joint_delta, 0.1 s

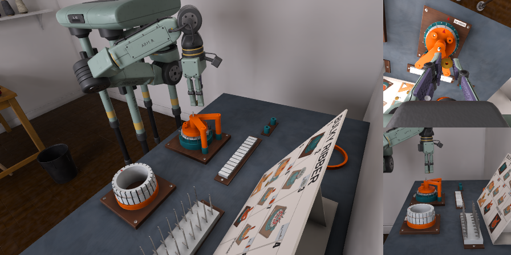R joints 93 105 -56 122 122 -108 -159, 517 -156 175, 1 0 -100, -32 95 0, 23. Torso joints 578. Base. Camera 942 -689 516, -55 62 -55, 79 60 -11

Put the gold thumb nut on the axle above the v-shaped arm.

R557487494512492497428486 B500500500
